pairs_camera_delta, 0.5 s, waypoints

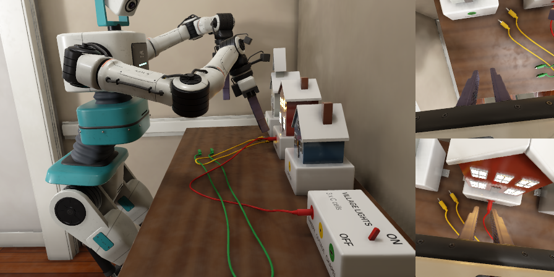R 176 -38 1063, 40 88 25, 0 28 -96, 28. L 69 -159 1254, 5 96 27, -4 28 -96, 28. Base. Camera 352, -5 -96 -28

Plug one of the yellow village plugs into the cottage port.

R: position x=-8 y=-31 z=+83 rotation rx=-6.9 ry=-27.0 rz=-9.2 grip=-4 | L: position x=+1 y=-12 z=+40 rotation rx=+0.1 ry=+0.0 rz=+0.1 | base forward=+0 left=+0 turn_left=+0.0
